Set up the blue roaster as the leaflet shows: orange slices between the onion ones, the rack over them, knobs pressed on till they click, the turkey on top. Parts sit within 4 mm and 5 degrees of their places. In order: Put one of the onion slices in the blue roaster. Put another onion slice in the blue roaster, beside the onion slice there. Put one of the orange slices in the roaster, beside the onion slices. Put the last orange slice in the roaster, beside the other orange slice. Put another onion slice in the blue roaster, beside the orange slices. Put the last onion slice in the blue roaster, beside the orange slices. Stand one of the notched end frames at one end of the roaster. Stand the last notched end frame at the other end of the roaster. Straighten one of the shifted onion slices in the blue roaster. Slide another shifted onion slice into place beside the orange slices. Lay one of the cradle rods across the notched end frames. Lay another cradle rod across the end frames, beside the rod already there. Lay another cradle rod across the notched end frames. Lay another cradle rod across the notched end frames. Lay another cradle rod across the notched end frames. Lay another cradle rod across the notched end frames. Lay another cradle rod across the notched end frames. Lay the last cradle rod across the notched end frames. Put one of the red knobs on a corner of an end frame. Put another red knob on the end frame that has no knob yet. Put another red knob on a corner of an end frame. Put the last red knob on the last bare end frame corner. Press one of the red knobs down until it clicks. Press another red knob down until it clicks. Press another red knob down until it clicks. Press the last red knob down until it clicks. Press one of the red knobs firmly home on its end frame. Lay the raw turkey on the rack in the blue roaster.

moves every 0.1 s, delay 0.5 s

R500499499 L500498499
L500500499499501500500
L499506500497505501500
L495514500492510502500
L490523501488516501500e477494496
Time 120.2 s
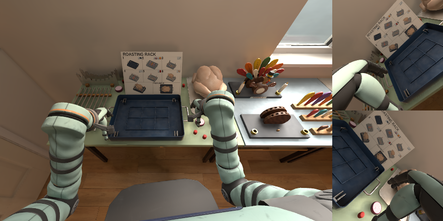C552 R534616334500600500489500599081t513490603i518589604m503590605e559623264 L447606315500600500511500401080t513510603i518411604m503410605e423619255 E494550

L485528501485522499500e467490493
R500498499 L477529501485525496500e461485491
L469526502487525491500e458481489
L462519505492522487500e457477488
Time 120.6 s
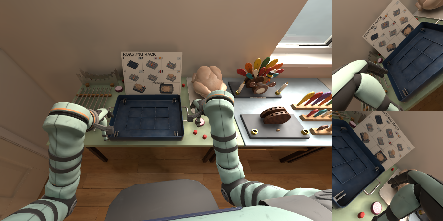C552 R534616334500600500489500599081t513490603i518589604m503590605e559623264 L447608315499600496505496400080t513510603i518411604m503410605e421619255 E494550

L455508509499518485500e457473487
L450498514506513485500e461471486
L448490518512508487500e466471487
L450484519515503490500e472473488
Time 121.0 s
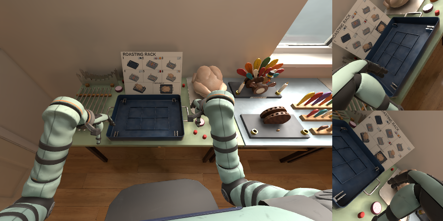C552 R534616334500600500489500599081t513490603i518589604m503590605e559623264 L439621315497597475472475407080t513510603i518411604m503410605e408615252 E494550

L455482517516500494500e478477489
L464483513514499497500e485482491
L478488507509499499500e492489495
L491493503e497496498
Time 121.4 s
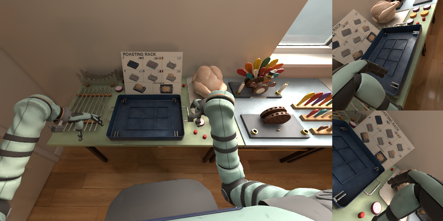C552 R534616334500600500489500599081t513490603i518589604m503590605e560623264 L419624321511596475445485418080t513510603i518411604m503410605e390603247 E494550

Le499499500
hold
hold
L501498499501500500500
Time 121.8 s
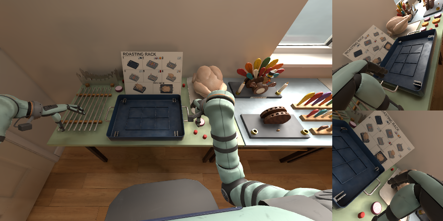C552 R534616334500600500489500599081t513490603i518589604m503590605e560623264 L401617329519598495444507418080t513510603i518411604m503410605e380593242 E494550

hold
R502499499
R504504501499497500500
R509511504497490499500e521499503
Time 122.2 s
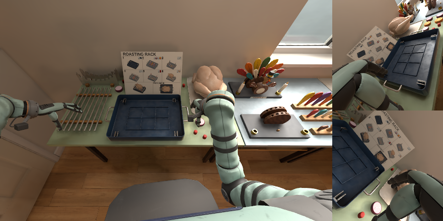C552 R534616334500600500489500599081t513490603i518589604m503590605e560623264 L400617329519598497444508417080t513510603i518411604m503410605e379591242 E494550

R516519507495484499500e536496506 L502499499
R526523509493479500500e549491506
R536523509491476502500e559485506
R545518508492475505500e566477506
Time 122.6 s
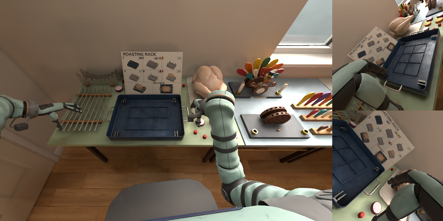C552 R535616334500600500488500599081t513490603i518589604m503590605e560623264 L400617329519598498444509417080t513510603i518411604m503410605e379592242 E494550

R551509508494476509500e567470504
R555496510498480511500e563463502
R555484513502485512500e555458500
R551475514505491512500e545459499
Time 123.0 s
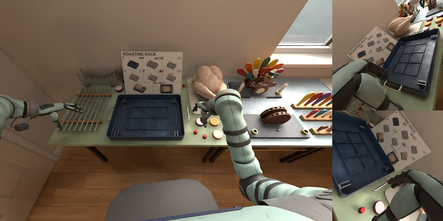C552 R543625338503600491463510592081t513490603i518589604m503590605e574621266 L400617329519598498444509417080t513510603i518411604m503410605e379592242 E494550

R544472514507496511500e534464498
R532476511507498508500e523474498
R518484506505499504500e512485499
R506493502
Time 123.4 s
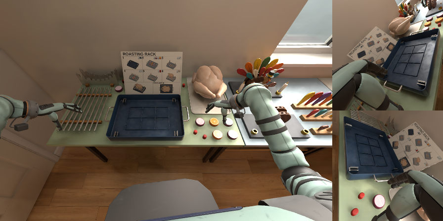C552 R564627342495599484433508574081t513490603i518589604m503590605e602608268 L400617329519598498444509417080t513510603i518411604m503410605e379592241 E494550

hold
hold
hold
hold
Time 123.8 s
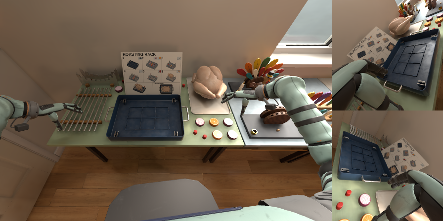C552 R581617348482598493428492569081t513490603i518589604m503590605e618593267 L400617329519598498444509417080t513510603i518411604m503410605e379592242 E494550

hold
R500498498
R500497498
hold
L500498499
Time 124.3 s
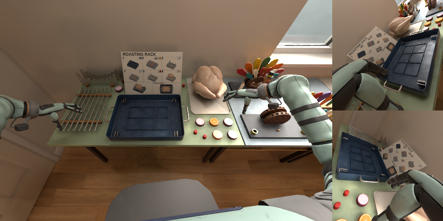C552 R581617348482598493428491569081t513490603i518589604m503590605e619592267 L400617329519598498444509417080t513510603i518411604m503410605e379592242 E494550

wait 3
R500498498 L500498499
Re502502501 Le498502501
Re503504502 Le496504502
Re504506503 L500498499e495505502
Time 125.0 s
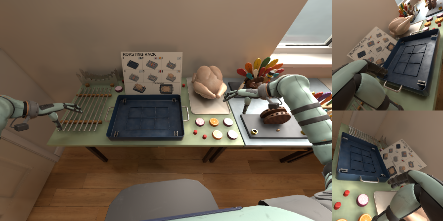C552 R581616348482598493428491569081t513490603i518589604m503590605e619591267 L400617329519598498444509417080t513510603i518411604m503410605e379592242 E494550

R500497500e504505503 Le495505502
Re505505503 Le495506502
Re505506503 L500497499e494506503
Re506507503 Le493507503
Re506508504 Le493508503
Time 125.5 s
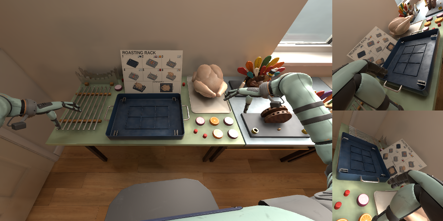C552 R581614347482598493428491569081t513490603i518589604m503590605e620590266 L400614329519598498444509418080t513510603i518411604m503410605e378590241 E494550

R500497499e506508504 Le493508503
Re506507504 L500497499e493507503
Re506507504 Le493507504
Re506507504 Le493507504
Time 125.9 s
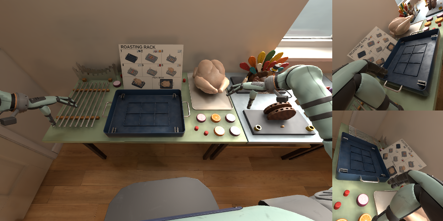C553 R582607345482598494428491569081t513490603i518589604m503590605e622585265 L400607326519598498444509417080t513510603i518411604m503410605e376586240 E494550

Re506507505 Le493507504
Re505507505 Le493507504
Re505507505 Le494507504
Re505507505 Le494507504
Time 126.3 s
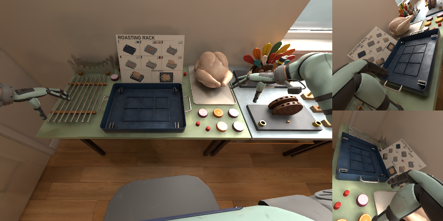C555 R582597342482598494428491569081t513490603i518589604m503590605e626579263 L400598323519598498444509417080t513510603i518411604m503410605e373580237 E494550

Re505508505 Le494507505
Re504508505 Le495508505
R501499499e503507505 L500499499e495507505
Re503507505 Le496506505
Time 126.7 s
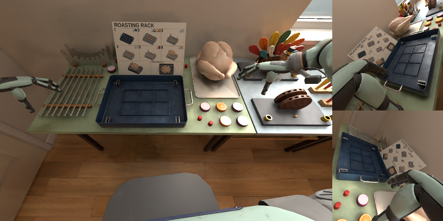C557 R583587337482598494428491569081t513490603i518589604m503590605e629572261 L401587318519598498444509417080t513510603i518411604m503410605e371573234 E494550

Re502506505 Le497506504
Re502505504 Le498505504
R500499498e501504503 Le498504504
Re501504503 L500500499e499504503
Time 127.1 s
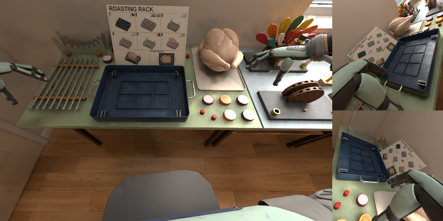C560 R583576331482598494428491569081t513490603i518589604m503590605e632564257 L402576313519598498444509418080t513510603i518411604m503410605e369565230 E494550

R500500499 Le499502502
hold
hold
hold
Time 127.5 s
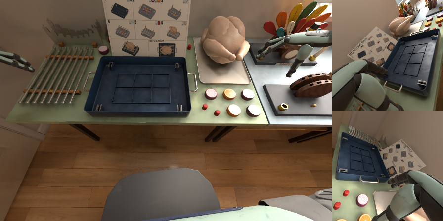C562 R584568327482598494428491569081t513490603i518589604m503590605e633559254 L402568309519598498444509418080t513510603i518411604m503410605e368559228 E494550

hold
hold
L500500499
B502505494
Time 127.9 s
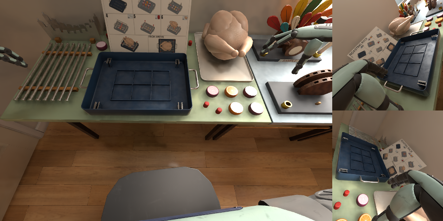C562 R584564325482598494428491569081t513490603i518589604m503590605e634557253 L402565307519598498444509418080t513510603i518411604m503410605e367557226 E494550

B506515482
B511525470
B515534459
B519542449
B522549441
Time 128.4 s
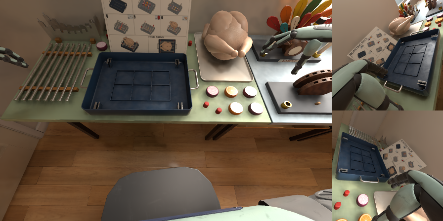C562 R584565325482598494428491569081t513490603i518589604m503590605e634557253 L402565307519598498444509418080t513510603i518411604m503410605e367557226 E494550

B525554434
B527556430
B528558428
B528558428
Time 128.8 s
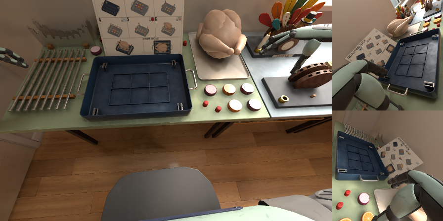C562 R583565326481598494428491569081t513490603i518589604m503590605e631557252 L402565308519598498444509418080t513510603i518411604m503410605e364557230 E494550

B526556431
B524552436
B521547443
B518540452
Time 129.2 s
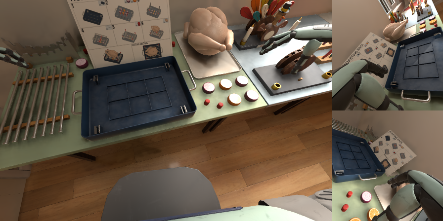C562 R584565326482598494428491569081t513490603i518589604m503590605e634557254 L402565308519598498444509418080t513510603i518411604m503410605e367557227 E494550

B514531462
B509521473
B505512486
hold
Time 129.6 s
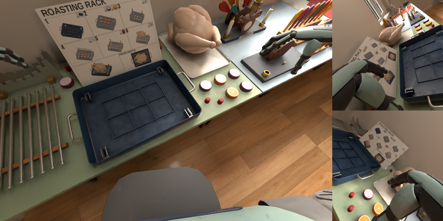C562 R584565325482598494428491569081t513490603i518589604m503590605e635557253 L402566307520598497444509418080t513510603i518411604m503410605e368557226 E494550

hold
hold
hold
hold
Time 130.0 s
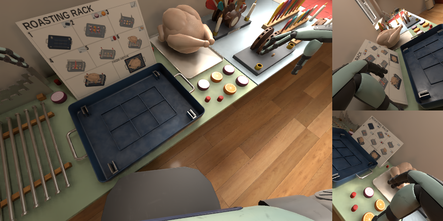C562 R585565325482598493428492569081t513490603i518589604m503590605e635557252 L403566307520598497444509418080t513510603i518411604m503410605e369557226 E494550

hold
hold
hold
R494508504501500499500t500502501i500498501m500497500
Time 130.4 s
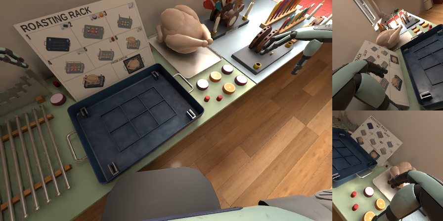C562 R584565325482598494428491569081t513490603i518589604m503590605e633557253 L402565307519598498444509418080t513510603i518411604m503410605e367557226 E494550

R485519510501499498500t500503501m500499500
R478527515501498497500t500507502i500495501m500498500
R474533518502498496500t500502501i500499501m500499500
R472536519502498496500i500499500m500498500e485526524
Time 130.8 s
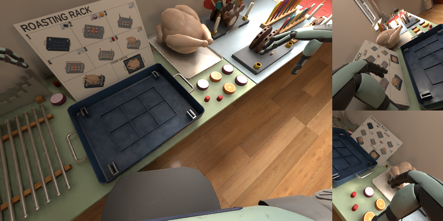C562 R584565325482598493428491569081t513490603i518589604m503590605e634557253 L402565307519598497444509418080t513510603i518411604m503410605e367557226 E494550

R472537519503498496500i500501500
R472537519503498496500
R472536519503498496500
R472536519503499496500
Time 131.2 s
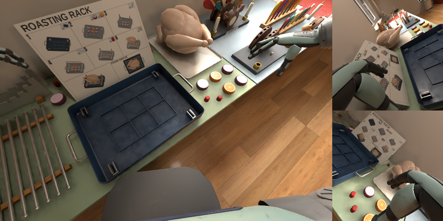C562 R578573330485599494427493568081t513493604i518586605m503588605e632560258 L402565307519598497444509418080t513510603i518411604m503410605e367557226 E494550

R471537519503499496500
R472536519502498496500e470528519
R474534518502498497500
R482529512502499498500
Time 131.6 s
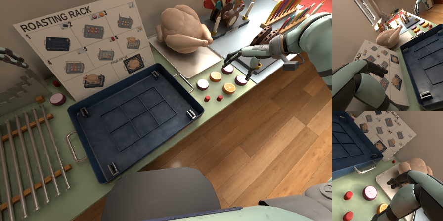C562 R566590339491600496425496566080t513494604i518586605m503586605e625570268 L402565307519598497444509418080t513510603i518411604m503410605e367557226 E494550

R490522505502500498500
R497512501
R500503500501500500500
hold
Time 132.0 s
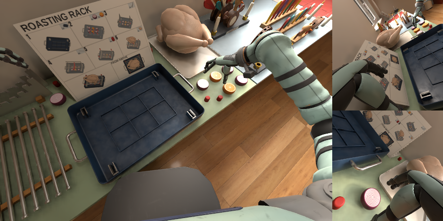C562 R554606348497600498423499563080t513493604i518586605m503586605e614581276 L402565307519598497444509418080t513510603i518411604m503410605e367557226 E494550

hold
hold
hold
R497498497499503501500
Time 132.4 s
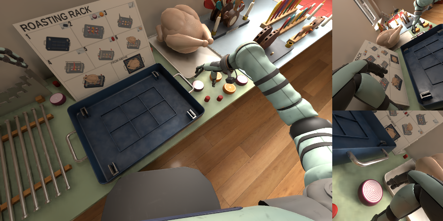C562 R549616351500600500422500563080t513493604i518586605m503586605e608587278 L402565307519598497444509418080t513510603i518411604m503410605e367557226 E494550

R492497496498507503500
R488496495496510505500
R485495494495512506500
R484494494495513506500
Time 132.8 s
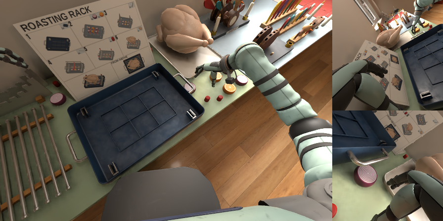C562 R549616351500600500422500563080t513493604i518586605m503586605e607587278 L402565307519598497444509418080t513510603i518411604m503410605e367557226 E494550

R483495494495514506500
R483495494496514506500
R485496494496512505500
R490502495497508504500
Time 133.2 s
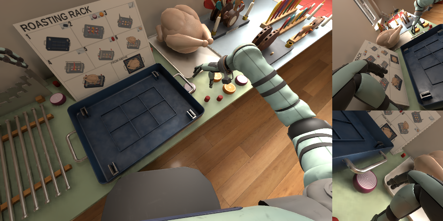C562 R546616350497600498427499568080t513493604i518586605m503586605e607588278 L402565307519598497444509418080t513510603i518411604m503410605e367557226 E494550

R495508497498504502500
R498506498499502501500
hold
hold
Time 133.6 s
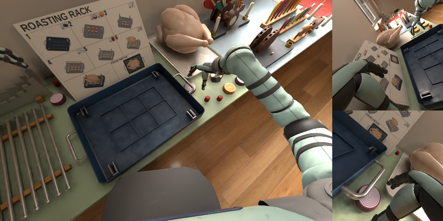C562 R538614348485599491445499583080t513493604i518586605m503586605e605590279 L402565307519598497444509418080t513510603i518411604m503410605e367557226 E494550

hold
hold
hold
R502499500
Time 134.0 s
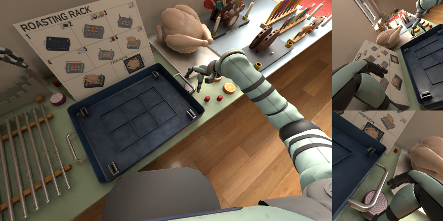C562 R534616346481598489452500588080t513493604i518586605m503586605e603592279 L402565307519598497444509418080t513510603i518411604m503410605e367557226 E494550

hold
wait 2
R498505498t500506500i500496500m500494500e494507498
R495512497t500512500i500490500m500489500
R496515498t500511500i500489500m500488500
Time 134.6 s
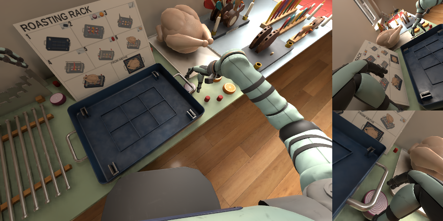C562 R535616347481598489452500588080t513493604i518586605m503586605e603592278 L402565307519598497444509418080t513510603i518411604m503410605e367557226 E494550

R499515498t500510500i500490500m500488500
R500509499t500501500i500500499m500499500
Rt500506500i500498500m500499500
R501499499t500512499i500495500m500498499
Rt500515499i500492500m500495499
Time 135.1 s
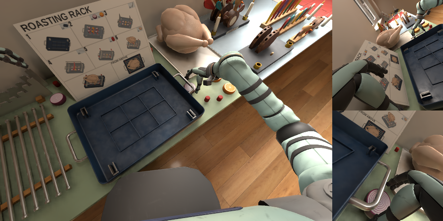C562 R534618346481598489452500588073t513497605i518582606m503583605e601594277 L402565307519598497444509418080t513510603i518411604m503410605e367557226 E494550

Rt500512499
Rt501513499i500490500m500493500
R502499500t501514499
R507498504m500493500
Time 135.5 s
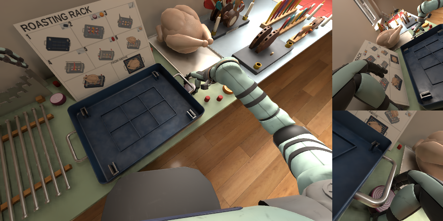C562 R533624346481598489452500588055t513506605i518574605m504574605e600596276 L402565307519598497444509418080t513510603i518411604m503410605e367557226 E494550

R512497507
R514497509
R515495510
R509485506
R503474501
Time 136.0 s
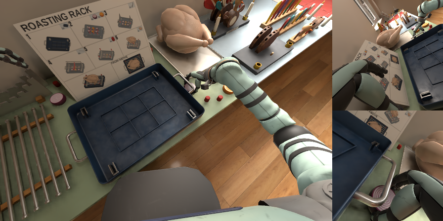C562 R533624346481598489452500588051t513508605i518572606m503572605e601596276 L402565307519598497444509418080t513510603i518411604m503410605e368557226 E494550

R498462496500499500500
R493453493500497500500
R485455486500494500500
R476461479500491500500e496486515
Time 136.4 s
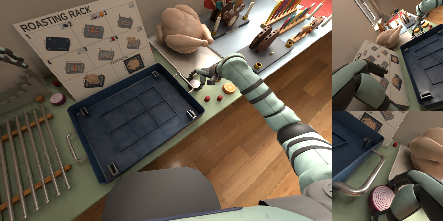C562 R539622351481598489452500588051t513508605i518571606m503572606e602594277 L402565307519598497444509418080t513510603i518411604m503410605e367557226 E494550

R468472472500488500500
R463484468500486500500
R460495466499485501500
R460501465499485501500
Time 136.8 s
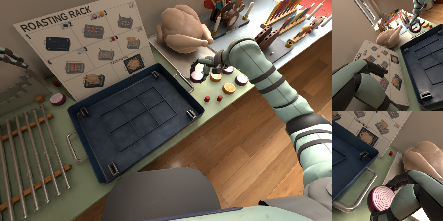C562 R538608350481598489450500587051t513508605i518571606m503572606e605586281 L402565307519598497444509418080t513510603i518411604m503410605e367557226 E494550

R460503465500485500500e477510509
R460503466500485500500e473511509
R460503466499485501500e472509509
R460504465499486501500e471508509
